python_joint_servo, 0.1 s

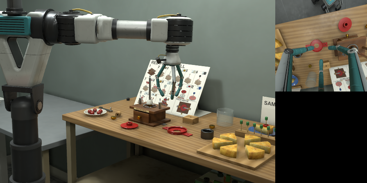R joints 95 88 -99 116 88 -85 6, 431 -509 176, 1 1 -100, 93 37 2, 59, tips 0 -36 199, 31 18 199, -31 18 199. Torso joints 509. Base. Camera -1251 -803 566, 94 25 -21, 26 -96 1
arm.servo_j([1.652, 1.534, -1.729, 2.025, 1.536, -1.484, 0.112])
arm.gripper.move(0.059)
arm.move_thumb(0.000, -0.036, 0.199)
arm.move_index(0.031, 0.018, 0.199)
arm.move_middle(-0.031, 0.018, 0.199)
torso.move(0.509)
base.move(0.000, 0.000, 0.000)

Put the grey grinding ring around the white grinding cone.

arm.servo_j([1.592, 1.605, -1.757, 1.960, 1.500, -1.408, -0.042])
